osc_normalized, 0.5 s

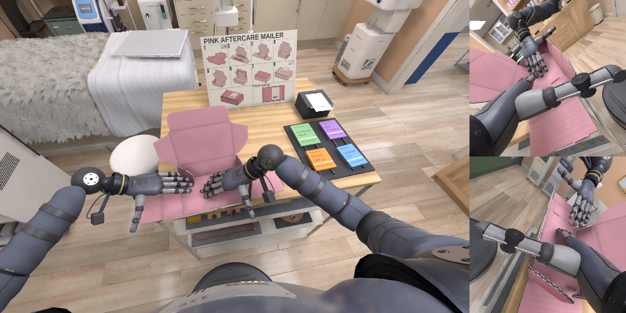R 399 -52 867, 3 -4 -100, 7 100 -4, 96, tips 122 2 32, 28 145 95, 5 159 95, -17 146 96, -40 123 85. L 409 189 878, 3 -19 -98, -10 98 -19, 96, tips 122 -1 31, 27 -145 95, 5 -154 101, -17 -146 97, -39 -123 85. Base. Head -8 54. Camera 119 -12 1482, 58 -8 -81, -14 -99 0

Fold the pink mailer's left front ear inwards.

[0.000, 0.000, 0.000, 0.000, 0.000, 0.000, -1.00, 0.000, 0.000, 0.000, -0.016, -0.004, 0.006, -0.014, 0.001, -0.001, -0.014, -0.016, 0.014, 0.000, 0.000, 0.000, -0.413, 0.491, -0.006, 0.004, -0.001, 0.336, -1.00, 0.000, 0.000, 0.000, 0.002, -0.007, -0.012, 0.000, 0.000, 0.000, -0.002, 0.004, 0.006, 0.000, 0.000, 0.000, 0.000, 0.000, 0.000, 0.000, 0.000]
